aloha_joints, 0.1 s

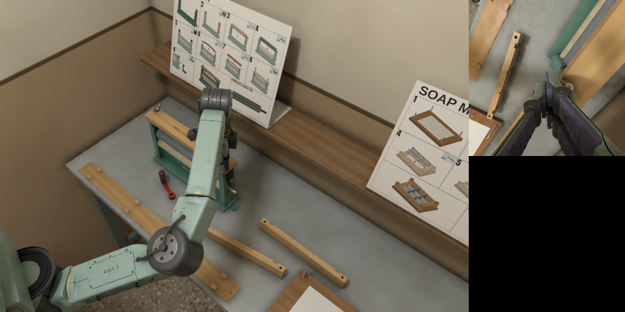R joints 33 112 -74 76 -72 110 -91, 768 78 1041, 0 0 -100, 65 76 0, 0. Torso joints 593. Base. Camera 423 -562 1911, 34 57 -75, 84 -54 -2
[0.579, 1.955, -1.296, 1.323, -1.248, 1.911, -1.583, 0.00, 0.593, 0.000, 0.000, 0.000]

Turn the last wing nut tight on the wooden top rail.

[0.565, 1.961, -1.285, 1.380, -1.219, 1.907, -1.506, 0.00, 0.593, 0.000, 0.000, 0.000]
